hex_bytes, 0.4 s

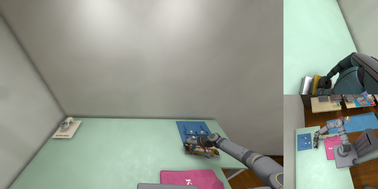R 330 731 367, 1 100 0, -78 1 62, 16, tips 15 20 104, 13 59 105, 5 38 58. Base. Camera 1576, 0 58 81, 100 0 0

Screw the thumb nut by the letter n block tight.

800800800800800800EA37288738028BB79E802800800800800800800
